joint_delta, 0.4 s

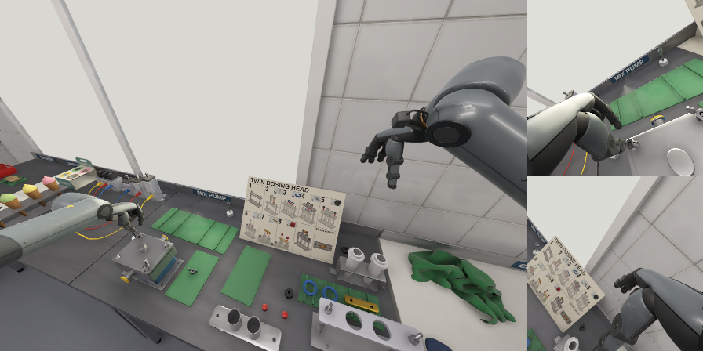R joints 43 76 -9 125 74 -97 48, 531 -275 482, 0 0 -100, 100 0 0, 96, tips 17 -13 122, 29 106 123, 6 107 125, -18 107 121. L joints 27 86 -43 88 87 -36 5, 589 523 172, -1 -1 -100, -100 8 1, 7, tips 17 -30 124, 25 -63 125, 6 -44 75, -13 -40 66. Torso joints 760. Base. Camera 140 4 714, 83 3 -55, 4 -100 0

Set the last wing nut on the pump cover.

R502499498499499500500500 L481571503690305460824501t500500500i501500501m500500500r500501500 B500500500
